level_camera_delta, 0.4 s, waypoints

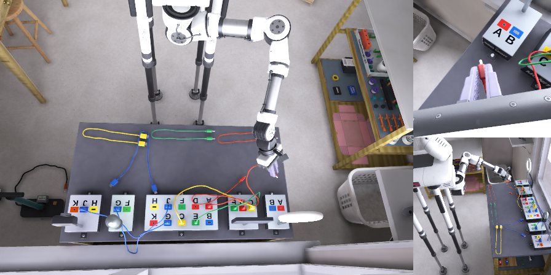R 393 1089 319, 39 79 -47, -66 -11 -74, 12. Base. Camera 1980, 9 92 39, 99 -10 0

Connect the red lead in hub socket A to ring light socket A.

R515497480487462534488
